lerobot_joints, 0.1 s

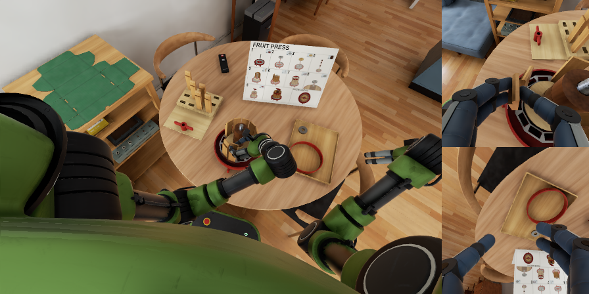R joints 30 7 125 -12 -90 -139, 492 -440 999, 30 12 -95, -38 93 0, 55, tips 0 -36 145, 12 36 147, -12 35 147. L joints -52 4 110 125 100 7, 409 55 946, 6 70 -71, 98 -16 -8, 5, tips 0 10 144, 12 -10 145, -12 -13 146. Torso joints 635. Base. Camera 92 15 1619, 41 12 -90, 29 -96 0
{"right_j1.pos": 29.7, "right_j2.pos": 7.2, "right_j3.pos": 125.0, "right_j4.pos": -11.6, "right_j5.pos": -89.9, "right_j6.pos": -139.4, "right_grip.pos": 43, "right_thumb_x.pos": 0.0, "right_thumb_y.pos": -36.2, "right_thumb_z.pos": 145.1, "right_index_x.pos": 11.5, "right_index_y.pos": 35.8, "right_index_z.pos": 146.9, "right_middle_x.pos": -11.5, "right_middle_y.pos": 35.4, "right_middle_z.pos": 146.8, "left_j1.pos": -51.7, "left_j2.pos": 4.4, "left_j3.pos": 109.5, "left_j4.pos": 125.5, "left_j5.pos": 99.8, "left_j6.pos": 6.8, "left_grip.pos": 4, "left_thumb_x.pos": 0.0, "left_thumb_y.pos": 10.3, "left_thumb_z.pos": 144.0, "left_index_x.pos": 11.5, "left_index_y.pos": -9.9, "left_index_z.pos": 145.1, "left_middle_x.pos": -11.5, "left_middle_y.pos": -13.5, "left_middle_z.pos": 146.2, "t1.pos": 635.1, "forward.pos": 0.0, "left.pos": 0.0, "turn_left.pos": 0.0}

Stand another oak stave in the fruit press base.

{"right_j1.pos": 29.7, "right_j2.pos": 7.2, "right_j3.pos": 125.1, "right_j4.pos": -11.6, "right_j5.pos": -90.0, "right_j6.pos": -139.4, "right_grip.pos": 44, "right_thumb_x.pos": 0.0, "right_thumb_y.pos": -36.9, "right_thumb_z.pos": 145.1, "right_index_x.pos": 11.5, "right_index_y.pos": 35.7, "right_index_z.pos": 147.0, "right_middle_x.pos": -11.5, "right_middle_y.pos": 35.3, "right_middle_z.pos": 146.9, "left_j1.pos": -50.6, "left_j2.pos": 5.2, "left_j3.pos": 107.8, "left_j4.pos": 126.2, "left_j5.pos": 98.2, "left_j6.pos": 7.4, "left_grip.pos": 0, "left_thumb_x.pos": 0.0, "left_thumb_y.pos": -11.8, "left_thumb_z.pos": 132.0, "left_index_x.pos": 11.5, "left_index_y.pos": 7.2, "left_index_z.pos": 137.0, "left_middle_x.pos": -11.5, "left_middle_y.pos": 10.5, "left_middle_z.pos": 134.2, "t1.pos": 635.1, "forward.pos": -0.2, "left.pos": -0.1, "turn_left.pos": 0.0}
